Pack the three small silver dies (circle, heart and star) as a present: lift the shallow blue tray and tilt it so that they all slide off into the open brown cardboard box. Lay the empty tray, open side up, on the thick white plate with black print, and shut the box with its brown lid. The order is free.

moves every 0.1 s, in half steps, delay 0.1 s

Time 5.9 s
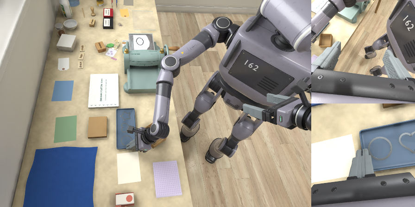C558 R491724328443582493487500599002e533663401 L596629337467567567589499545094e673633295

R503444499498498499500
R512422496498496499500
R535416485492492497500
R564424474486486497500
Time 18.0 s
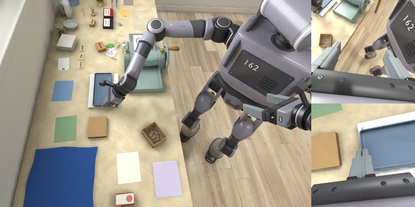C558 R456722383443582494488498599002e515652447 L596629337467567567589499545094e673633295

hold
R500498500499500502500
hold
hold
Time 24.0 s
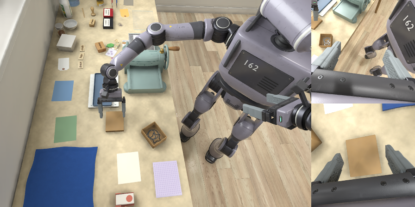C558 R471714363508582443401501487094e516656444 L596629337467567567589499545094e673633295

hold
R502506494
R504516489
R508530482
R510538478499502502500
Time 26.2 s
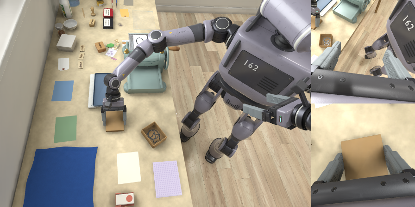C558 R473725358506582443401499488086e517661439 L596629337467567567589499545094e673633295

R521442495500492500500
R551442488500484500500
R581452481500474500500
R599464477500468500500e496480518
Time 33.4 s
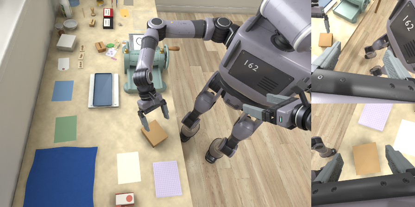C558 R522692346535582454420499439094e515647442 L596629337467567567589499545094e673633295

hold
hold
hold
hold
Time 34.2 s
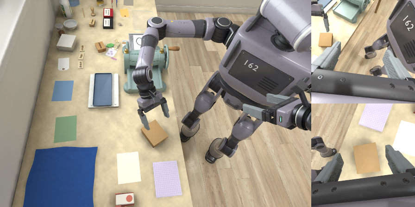C558 R522691346535582454421500439094e515647442 L596629337467567567589499545094e673633295

hold
hold
hold
hold
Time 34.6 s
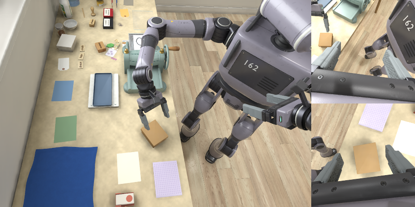C558 R522691346535582454421500439094e515647442 L596629337467567567589499545094e673633295

done
